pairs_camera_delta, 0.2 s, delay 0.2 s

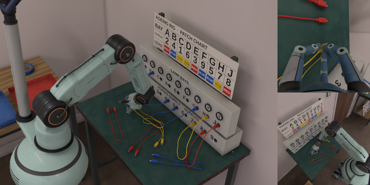R -54 73 1967, -35 25 90, 33 -87 37, 8, tips 0 -16 145, 6 3 144, -12 8 145. Base. Camera 2090, 0 -78 -63

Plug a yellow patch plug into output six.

position x=+1 y=-11 z=-26 rotation rx=+0.5 ry=+2.8 rz=+4.2 grip=-8 thumb thumb_x=+0 thumb_y=+8 thumb_z=-3 index index_x=-6 index_y=-3 index_z=-4 middle middle_x=+7 middle_y=-6 middle_z=-4 | base forward=+0 left=+0 turn_left=+0.0
